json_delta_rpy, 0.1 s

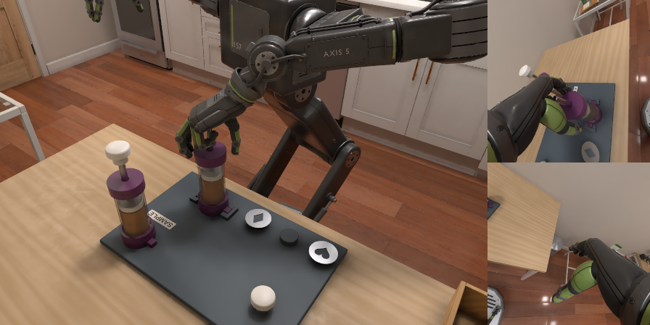R 355 -207 323, -1 0 -100, 100 0 -1, 96, tips 15 -12 123, 21 106 124, 4 106 125, -13 107 122, -28 104 102. L 384 249 168, 0 -1 -100, -82 57 -1, 76, tips 15 -1 124, 24 -92 125, 6 -92 125, -10 -40 66, -21 -39 60. Base. Camera 711 787 615, -48 -63 -61, -80 60 0

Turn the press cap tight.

{"right": {"position": {"x": -0.2, "y": -0.4, "z": 0.0}}, "left": {"position": {"x": -0.6, "y": -0.6, "z": -0.1}, "rotation": {"roll": 0.0, "pitch": 0.3, "yaw": 7.7}}}
